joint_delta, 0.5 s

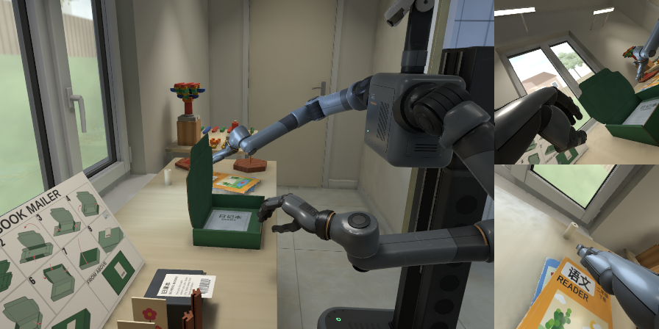R joints 43 64 -66 78 38 -43 71, 676 -419 751, 3 0 -100, 92 -39 3, 28, tips 58 103 74, 33 143 96, 6 153 102, -22 144 97. L joints -36 39 1 117 -37 28 69, 441 268 868, 65 -40 -64, -54 34 -77, 20, tips 17 -29 123, 25 -65 125, 6 -65 124, -14 -65 121. Torso joints 598. Base. Camera 467 1025 1242, 5 -96 -29, -100 -6 1

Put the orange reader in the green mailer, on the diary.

R474436492411458555507499t499501500i500499501m500501499 L500500500500500500500501t500500500i500500501m500500500r500500500 B500500500
